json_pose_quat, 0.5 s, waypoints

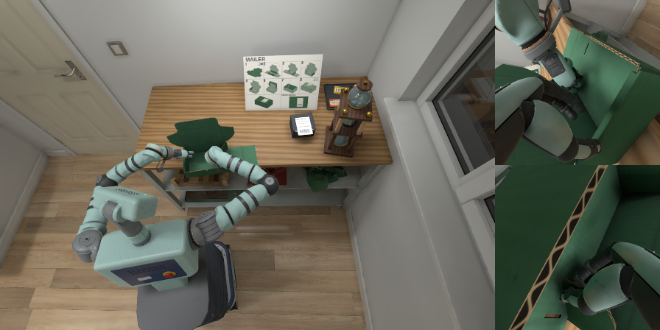R 541 -301 863, 36 -54 -76, 56 78 -28, 0, tips 15 32 104, 16 41 101, 4 39 101. L 520 -127 936, 41 -3 -91, 4 100 -1, 38, tips 13 -14 104, 18 -65 106, 4 -65 105. Base. Camera -166 -419 2001, 47 -1 -88, -16 -98 -8
{"right": {"position": [0.541, -0.301, 0.863], "rotation": [0.260, 0.245, 0.906, -0.227], "gripper": 0.000, "thumb": [0.015, 0.032, 0.104], "index": [0.016, 0.041, 0.101], "middle": [0.004, 0.039, 0.101]}, "left": {"position": [0.520, -0.127, 0.936], "rotation": [0.209, 0.020, 0.978, -0.009], "gripper": 0.038, "thumb": [0.013, -0.014, 0.104], "index": [0.018, -0.065, 0.106], "middle": [0.004, -0.065, 0.105]}, "base": [0.000, 0.000, 0.000]}

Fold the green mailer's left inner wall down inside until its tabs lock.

{"right": {"position": [0.540, -0.304, 0.851], "rotation": [0.251, 0.244, 0.908, -0.228], "thumb": [0.019, 0.070, 0.079], "index": [0.016, 0.023, 0.092], "middle": [0.004, 0.035, 0.099]}, "left": {"position": [0.518, -0.170, 0.913], "rotation": [0.121, 0.018, 0.992, -0.016], "gripper": 0.050, "thumb": [0.013, -0.009, 0.104], "index": [0.018, -0.070, 0.105], "middle": [0.004, -0.070, 0.105]}}
